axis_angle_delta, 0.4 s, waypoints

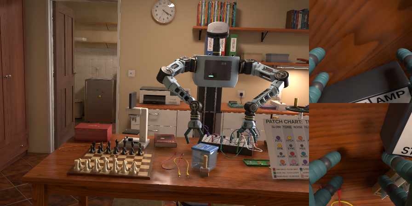R 511 -216 812, 24 -5 -97, 23 97 1, 50, tips 19 -32 131, 19 34 131, -19 32 131, -19 -32 131. L 386 158 796, 6 -7 -100, 77 64 0, 88, tips 19 52 131, 19 -52 131, -19 -52 131, -19 72 124. Base. Camera 2294 -553 1319, -99 5 -15, 4 100 3

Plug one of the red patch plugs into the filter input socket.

right position: -0.9 -0.4 -0.1; rotation: -0.22 0.13 0.97 1.8; gripper: 4.3; thumb: 0.0 -0.1 0.0; index: 0.0 -0.7 -0.1; middle: 0.0 0.0 0.0; ring: 0.0 0.0 0.0
left position: -1.4 -1.2 0.0; rotation: -0.06 0.07 -1.00 1.4; gripper: 8.8; thumb: 0.0 0.0 0.0; index: 0.0 0.0 0.0; middle: 0.0 0.0 0.0; ring: 0.0 -5.9 0.4
base: 0.0 0.0 0.0
